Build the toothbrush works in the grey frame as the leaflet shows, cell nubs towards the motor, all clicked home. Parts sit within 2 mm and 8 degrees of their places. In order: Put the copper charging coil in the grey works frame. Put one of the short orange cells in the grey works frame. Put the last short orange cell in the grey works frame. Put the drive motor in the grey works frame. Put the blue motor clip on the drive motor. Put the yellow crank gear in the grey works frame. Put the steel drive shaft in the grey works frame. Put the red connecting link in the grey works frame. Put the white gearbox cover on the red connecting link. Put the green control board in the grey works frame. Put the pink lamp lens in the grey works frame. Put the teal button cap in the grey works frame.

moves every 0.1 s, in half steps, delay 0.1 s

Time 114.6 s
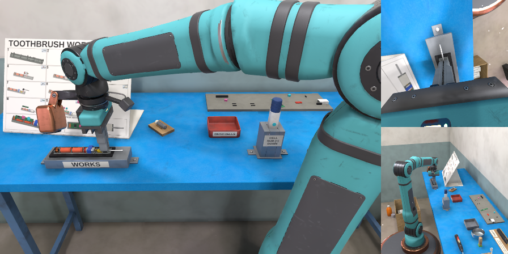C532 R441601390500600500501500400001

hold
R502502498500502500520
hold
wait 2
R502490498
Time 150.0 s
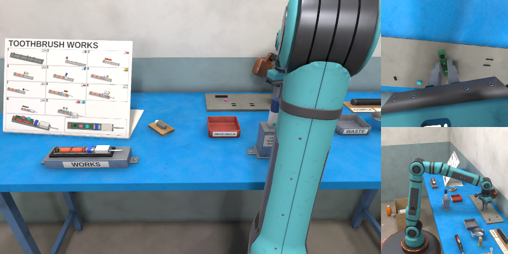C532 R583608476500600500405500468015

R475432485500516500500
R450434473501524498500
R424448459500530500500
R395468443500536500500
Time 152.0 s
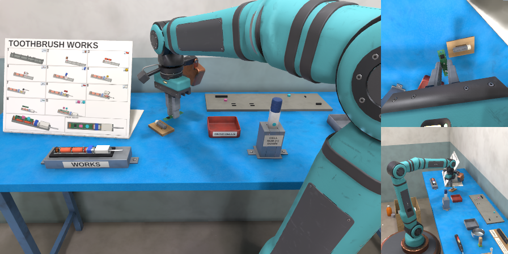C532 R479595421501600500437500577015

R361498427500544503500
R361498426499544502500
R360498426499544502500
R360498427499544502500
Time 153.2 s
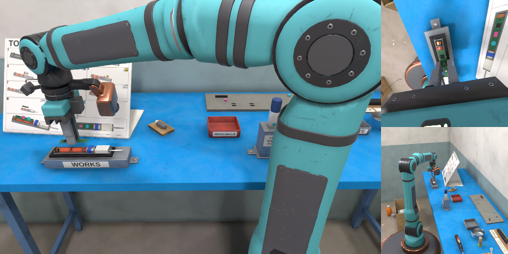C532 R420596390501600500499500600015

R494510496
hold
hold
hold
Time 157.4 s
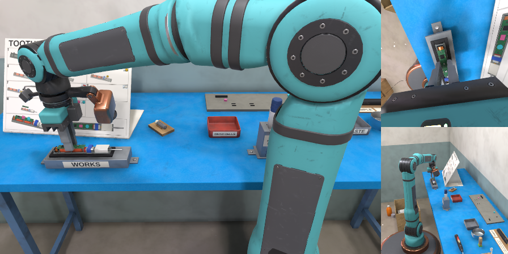C532 R419600390500600500499500600015

R504500498
hold
hold
hold
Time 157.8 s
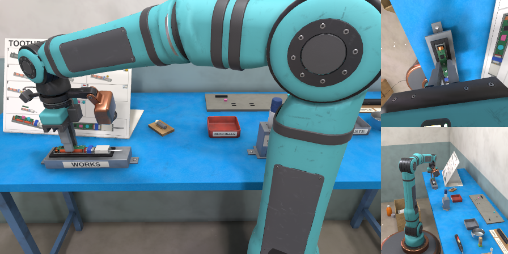C532 R419600390500600500499500600015

hold
R502498498500500500510
R502498498500500500506
hold
hold
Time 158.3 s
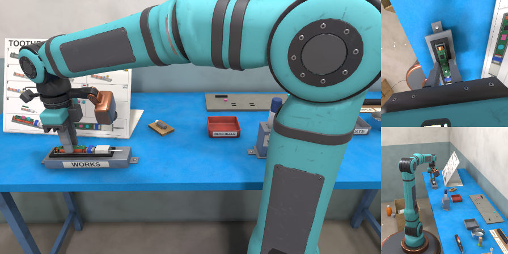C532 R419600390500600500499500600021

R504490500
R508478504
R524472514500502500500
R550474529
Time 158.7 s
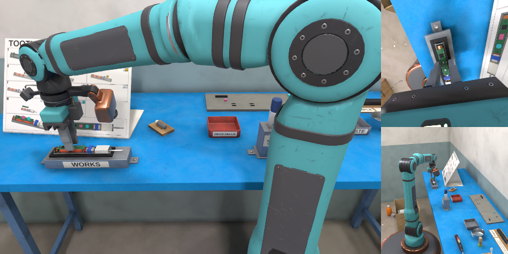C532 R420598391500600500499500600021

R575484545502504500500
R596490559502504500500
R606492566502504500500
R612494571502504500500
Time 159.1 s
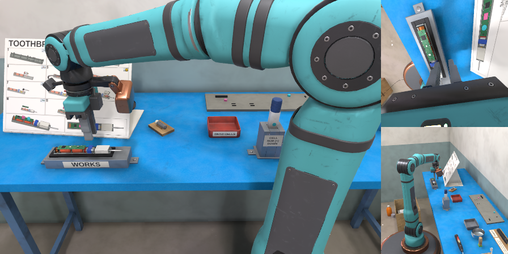C532 R435596400500600500501500600021

R613496573502506500500
R611496574502506500500
R610496575502506500500
R611496576502506500500
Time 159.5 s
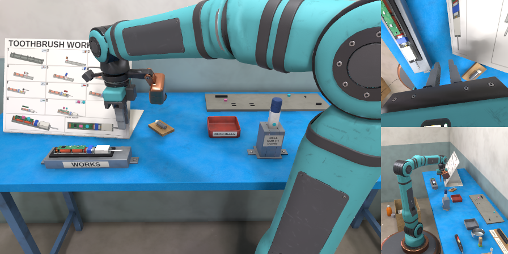C532 R455595414499600500504500600021

R610496577502508500500
R609498580502508500500
R608498581502508498500
R609498581502508498500
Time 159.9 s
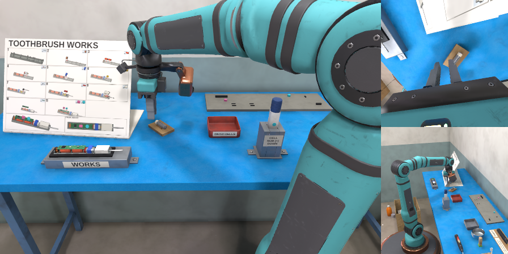C532 R474595428498600501509499600021

R608498582502508498500
R606498585502508498500
R603498586500508498500
R602498587500510498500
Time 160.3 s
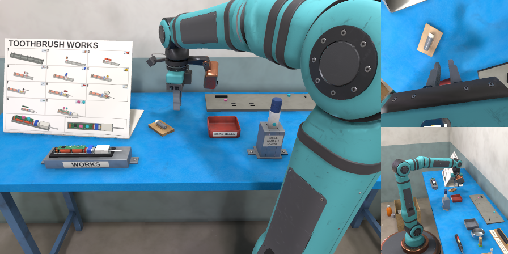C532 R492595443499600501513499599021

R603500586500510498500
R603500589502510498500
R601500590502510498500
R601500591502512498500
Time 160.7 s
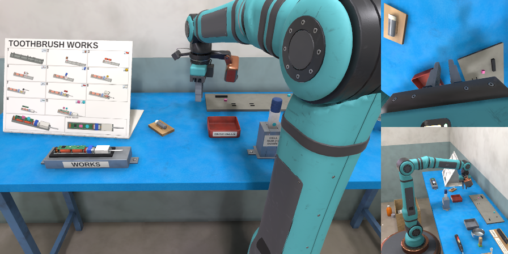C532 R510595458499600500519500598021

R598502590500512498500
R595506587500512498500
R583514579500510498500
R568524565501510498500
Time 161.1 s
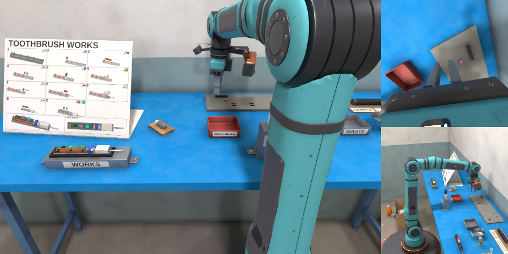C532 R527597474499600500526501596021

R548532545
R528536525
R513530509
R502520501
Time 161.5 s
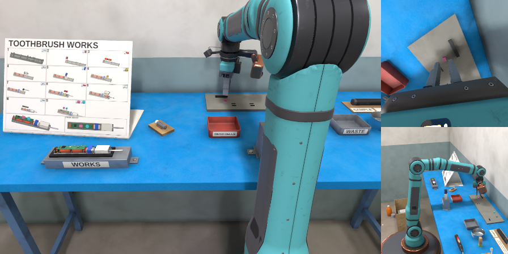C532 R533603480500600500529500596021

R500510500
hold
hold
hold
hold
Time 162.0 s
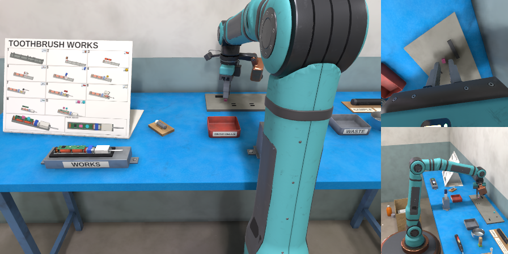C532 R533604480500600500529500596021

hold
R499498498
R498498499
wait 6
R501502496500502500500
R499506496
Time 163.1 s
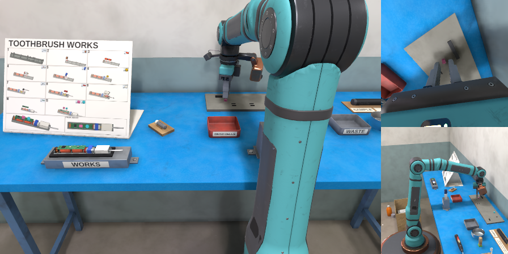C532 R533604480500600500529500596021

R499518496
R499526498500502500500
R501522497
hold
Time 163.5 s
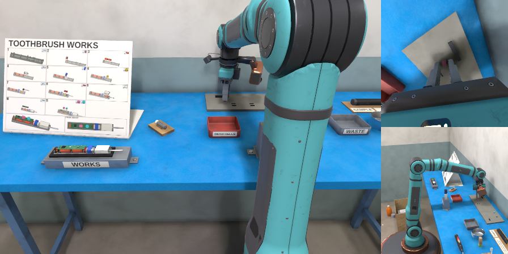C532 R533609480500600500530500595021

hold
hold
R499498498
R499498498500500500479
hold
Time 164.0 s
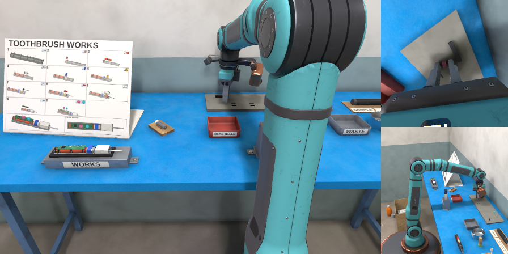C532 R533609480500600500531500595021

hold
hold
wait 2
R499484498
R499466498
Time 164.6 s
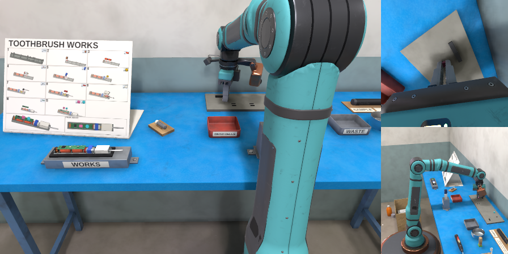C532 R533609480500600500531500595008

R493444492500498500500
R484434482
R461436464500496500500
R441448445501494502500
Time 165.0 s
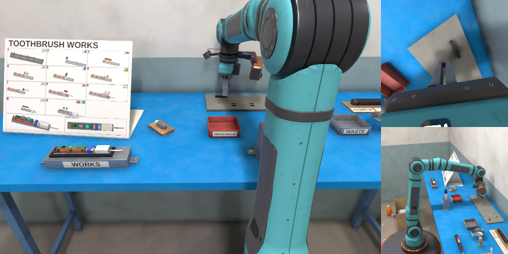C532 R531600478500600500530500595008

R423466425501490502500
R413482417501490502500
R405490412501490502500
R402494412501490502500
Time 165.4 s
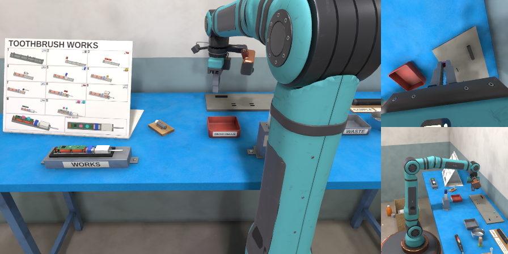C532 R518594466500600501525499597008

R402494413500490502500
R404496414500490502500
R404496414500490502500
R403498413500490502500
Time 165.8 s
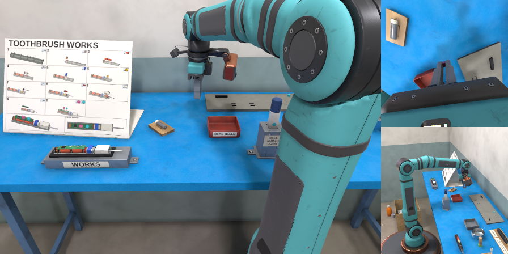C532 R500593451500600502519499598008

R401496415500490502500
R400498416500492502500
R398498419500492502500
R397498418498492502500
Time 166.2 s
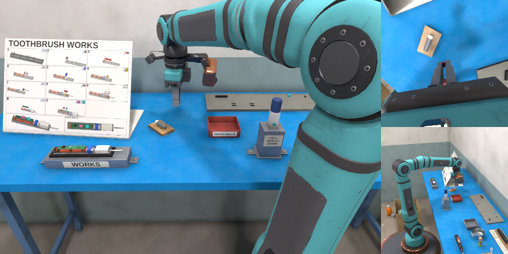C532 R483593436500600502513498599008

R397498421498492500500
R396498420498492500500
R397498422498492500500
R396500421498492502500
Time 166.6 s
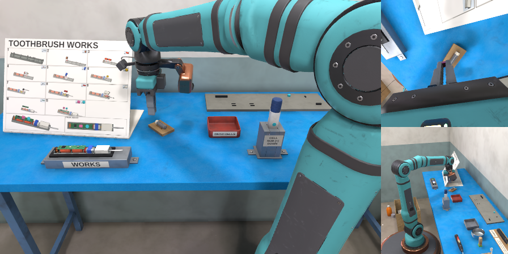C532 R464593422500600502509498600008

R396500424498492502500
R392500423
R393500424498494500500
R392500425498494500500
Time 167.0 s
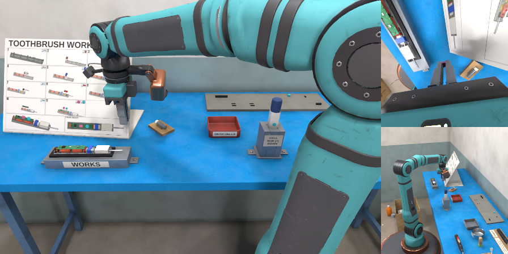C532 R446593408500600502505498600008

R397500428498494500500
R400500433498494500500
R413500442
R427504451498496502500
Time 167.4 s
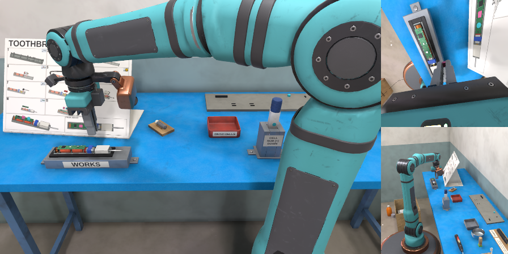C532 R428594396501600501501499600008

R448508464
R466510476
R482510488
R494510494500500500500
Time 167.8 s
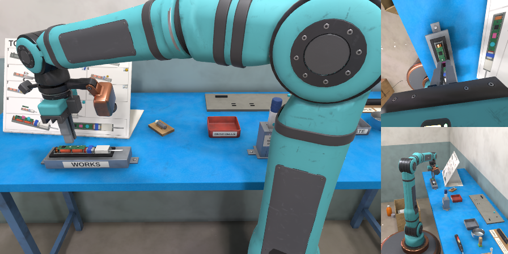C532 R418595390500600500500500600008

hold
hold
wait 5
R504496498
hold
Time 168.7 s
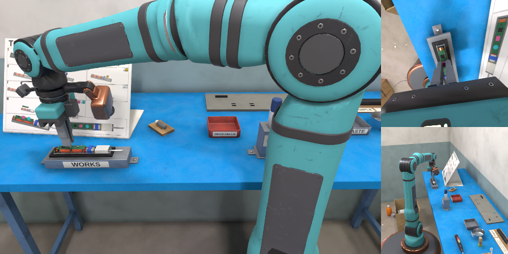C532 R418597390500600500500500600008

hold
R502498498
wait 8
R502500498500498500500
R502502498
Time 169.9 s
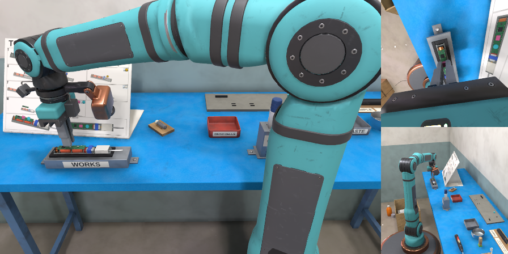C532 R418597390500600500499500600008

R502504498
R502506498
R502508498
R502512498
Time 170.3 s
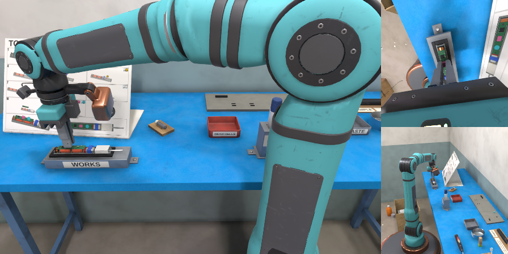C532 R418598390500600500499500600008

R502518498
R504524498
R502524498
hold
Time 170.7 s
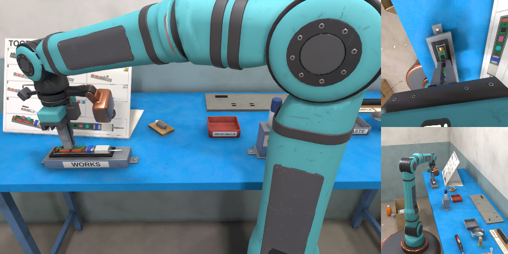C532 R418599390499600500499499600008

R502510498
R502496498
R502492498
hold
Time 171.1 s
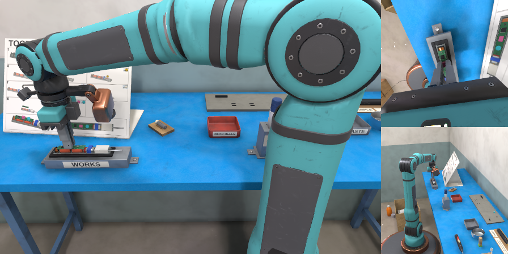C532 R418599390500600500499500600008

hold
hold
hold
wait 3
R502498498
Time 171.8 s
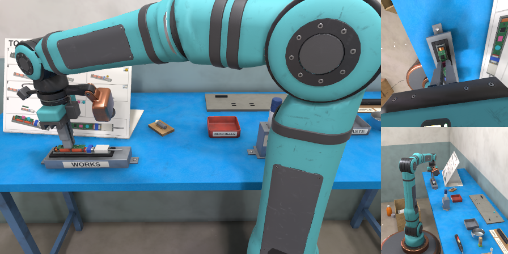C532 R418598390500600500499500600008

R502500498
R502502498
R502504498
hold
hold
hold
R502502498500500500515
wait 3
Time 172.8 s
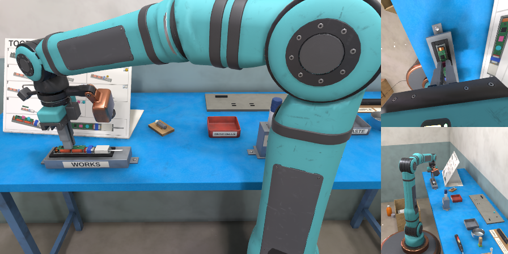C532 R418599390500600500499500600008

hold
hold
R504488500
R506474500
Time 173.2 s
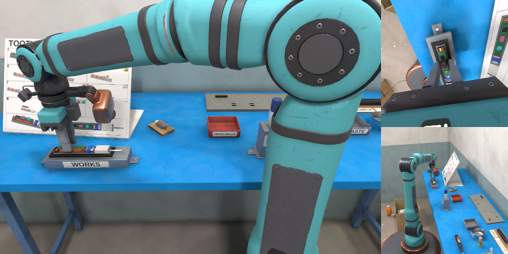C532 R418599390500600500499500600023

R522468508
R544472521
R571482539
R597490553
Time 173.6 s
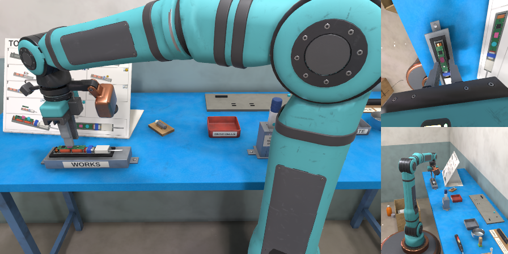C532 R423595392500600500499500600023

R617496564
R631498570
R639498574
R641498576
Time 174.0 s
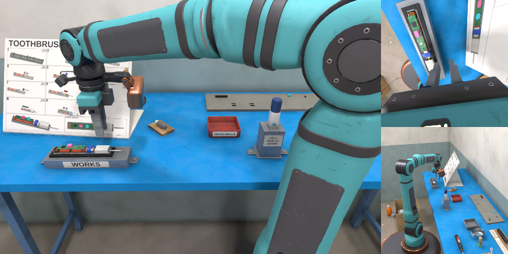C532 R443595404499600500499500600023

R643498576
R641498576502502498500
R641498578
R641496577
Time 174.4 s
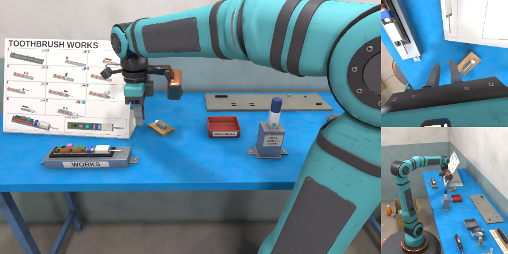C532 R468595418499600500499500600023

R642498577
R642498577
R642498577
R642496578
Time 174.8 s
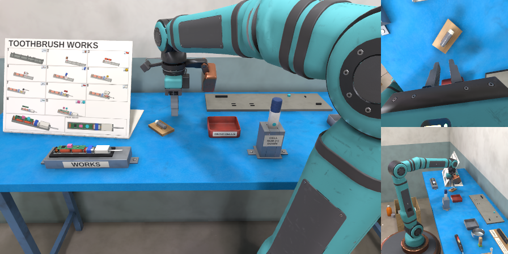C532 R492595431499600500499500600023

R642496578
R642498578
R642500578500502498500
R642498576
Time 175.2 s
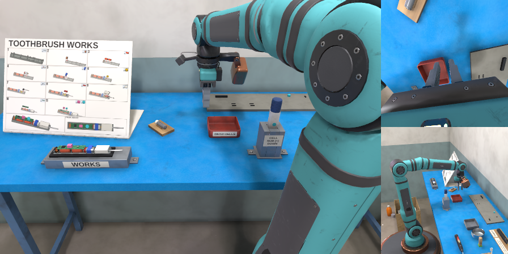C532 R517594445499600500499500600023

R640498578
R640498577
R641498579
R642498577
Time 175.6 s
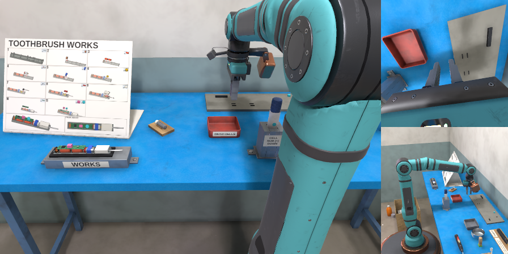C532 R542594459499600499500501600023

R641498577
R640498577
R640498579
R640500579502502498500
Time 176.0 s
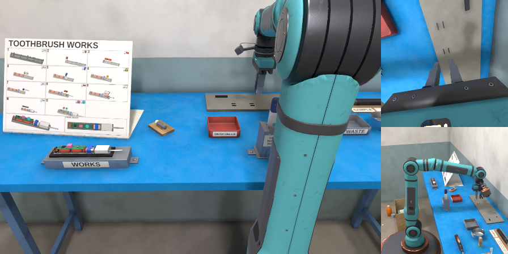C532 R567594473499600499500501600023

R634502575
R625504569
R605514559
R581530545
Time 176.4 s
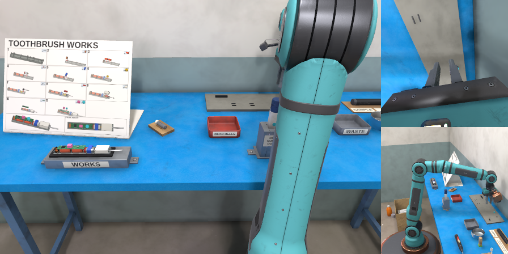C532 R590595486499600500501500600023

R552540529
R526540516
R508530506
R500520500
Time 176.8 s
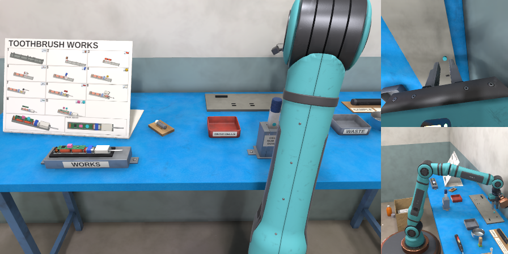C532 R599602491499600500501500600023

R498510498
R498504498
hold
hold
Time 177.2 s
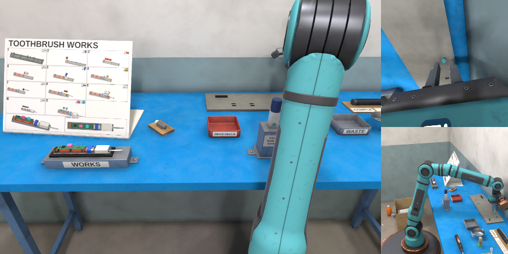C532 R599604491500600500501500600023

hold
hold
hold
R496496498
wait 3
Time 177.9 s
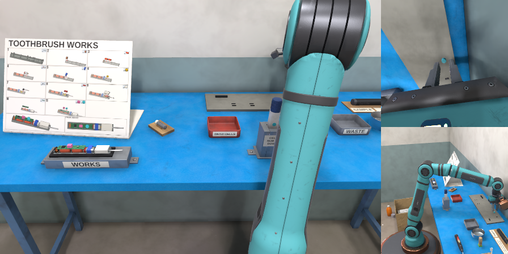C532 R599604491500600500501500600023

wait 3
R496500498
R496506496
R496518496
R496526498
R498522498
